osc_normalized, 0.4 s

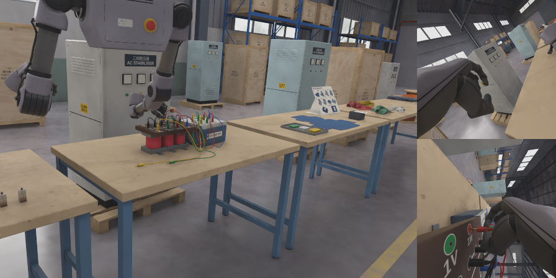R 486 -426 162, -32 -69 -65, 76 -60 26, 1, tips 15 35 108, 22 55 109, 5 45 62, -12 43 56, -28 40 51. L 510 173 283, 42 -43 -80, -62 51 -60, 10, tips 15 -29 108, 22 -64 109, 5 -44 74, -11 -40 66, -27 -37 60. Base. Camera -1198 455 552, 79 -56 -26, -56 -83 7

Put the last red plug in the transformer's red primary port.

[0.013, 0.040, -0.015, 0.000, 0.000, 0.000, 0.99, 0.000, 0.000, 0.000, 0.000, 0.000, 0.000, 0.000, 0.000, 0.000, 0.000, 0.000, 0.000, 0.000, 0.000, 0.000, 0.000, 0.000, 0.000, 0.000, 0.000, 0.000, 0.79, 0.000, 0.000, 0.000, 0.000, 0.000, 0.000, 0.000, 0.000, 0.000, 0.000, 0.000, 0.000, 0.000, 0.000, 0.000, 0.000, 0.000, 0.000]
